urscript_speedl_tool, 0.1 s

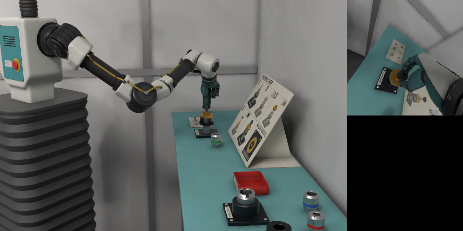R 134 443 1760, 0 100 1, 14 -1 99, 27, tips 15 26 124, 24 68 125, 6 68 125, -10 43 56, -22 41 51. Base. Camera 578, 0 27 96, 100 2 0

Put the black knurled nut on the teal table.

speedl(in_tool([0.002, -0.002, -0.033, 0.00, 0.00, 0.75]), a=5)
rq_move(221)
set_thumb([0.000, 0.000, 0.000])
set_index([0.000, 0.000, 0.000])
set_middle([0.000, 0.000, 0.000])
set_ring([0.000, 0.000, 0.000])
set_little([0.000, 0.000, 0.000])
set_base([0.000, 0.000, 0.00])
